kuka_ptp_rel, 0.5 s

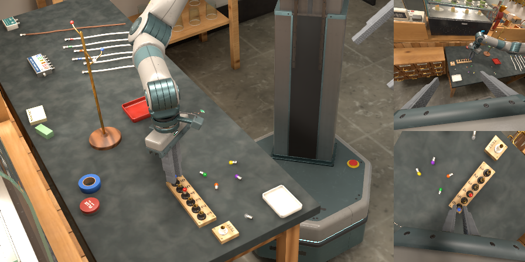R joints 46 24 -42 74 -135 99 134, 687 -249 844, 1 1 -100, 97 -26 0, 19. L joints 52 44 -21 109 -90 89 2, 624 215 1206, 28 -68 -68, -77 -58 26, 128. Torso joints 817. Camera 1711 186 1898, -73 -26 -64, -27 96 -8

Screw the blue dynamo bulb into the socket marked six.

R: PTP_REL {A1 4.53, A2 3.21, A3 -10.40, A4 -0.44, A5 7.71, A6 -4.80, A7 -55.36}
L: PTP_REL {A1 -0.11, A2 0.00, A3 0.00, A4 0.01, A5 -0.05, A6 -0.07, A7 -0.07}
SET_torso({t1 0.9})
